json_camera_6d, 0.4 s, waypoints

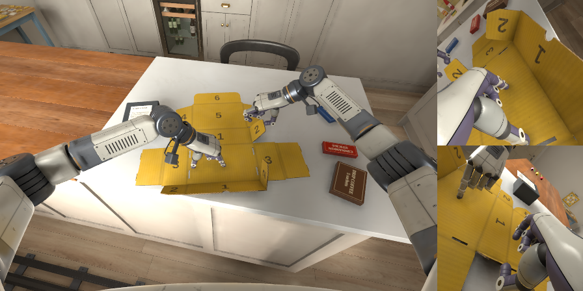R 135 -78 733, -22 59 78, -97 -16 -15, 27, tips 17 17 107, 16 76 107, 6 44 74, -10 40 66, -22 39 60. L -32 64 683, -1 61 79, -100 4 -4, 59, tips 14 4 125, 14 -97 126, 6 -44 71, -10 -41 62, -21 -40 57. Base. Head 0 52. Camera 592, 0 -62 -79
{"right": {"position": [0.135, -0.078, 0.733], "rotation": [-0.035, 0.790, -0.612, -0.975, -0.162, -0.154], "gripper": 0.027, "thumb": [0.017, 0.017, 0.107], "index": [0.016, 0.076, 0.107], "middle": [0.006, 0.044, 0.074], "ring": [-0.010, 0.040, 0.066], "little": [-0.022, 0.039, 0.060]}, "left": {"position": [-0.032, 0.064, 0.683], "rotation": [0.051, 0.790, -0.610, -0.999, 0.037, -0.036], "gripper": 0.059, "thumb": [0.014, 0.004, 0.125], "index": [0.014, -0.097, 0.126], "middle": [0.006, -0.044, 0.071], "ring": [-0.010, -0.041, 0.062], "little": [-0.021, -0.040, 0.057]}, "base": [0.000, 0.000, 0.000], "head": [-0.001, 0.908]}

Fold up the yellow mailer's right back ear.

{"right": {"position": [0.073, -0.071, 0.738], "rotation": [-0.030, 0.785, -0.618, -0.974, -0.163, -0.159], "gripper": 0.026, "thumb": [0.016, 0.019, 0.106], "index": [0.016, 0.076, 0.107], "middle": [0.006, 0.044, 0.074], "ring": [-0.010, 0.040, 0.066], "little": [-0.021, 0.039, 0.059]}, "left": {"position": [-0.034, 0.071, 0.694], "rotation": [0.050, 0.784, -0.618, -0.998, 0.015, -0.063], "gripper": 0.043, "thumb": [0.015, 0.001, 0.126], "index": [0.015, -0.093, 0.127], "middle": [0.006, -0.044, 0.067], "ring": [-0.010, -0.042, 0.059], "little": [-0.021, -0.041, 0.053]}, "base": [0.000, 0.000, 0.000], "head": [-0.001, 0.907]}
